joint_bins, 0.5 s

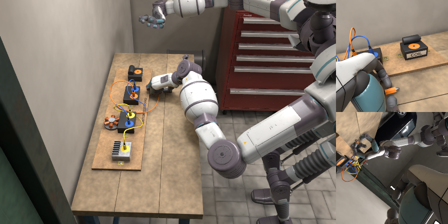R joints 99 63 -81 63 9 87 -21, 811 -425 234, 68 69 25, -72 70 0, 11, tips 24 36 133, 26 81 135, 8 54 93. L joints 84 20 -72 106 23 -79 91, 721 -156 -1, 7 -36 -93, -99 -12 -3, 11, tips 25 -36 133, 26 -80 135, 9 -54 92. Torso joints 419. Base. Camera 657 1020 972, 1 -73 -68, -100 -3 1

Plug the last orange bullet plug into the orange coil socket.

128 128 128 128 128 128 128 25 128 128 128 128 128 128 128 128 128 132 131 126 126 138 138 118 22 128 128 128 128 128 128 128 128 128 128 128 128 128
